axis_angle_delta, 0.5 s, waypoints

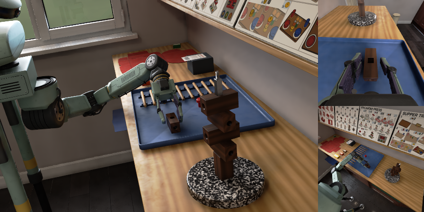R 646 -49 44, -7 -83 -56, -100 8 0, 50. Base. Camera 384 -1121 564, 19 90 -39, 96 -26 -13

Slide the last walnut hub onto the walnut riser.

position: 0.0 -0.3 -0.8; rotation: -0.03 -0.02 1.00 0.5
base: 0.0 0.0 0.0
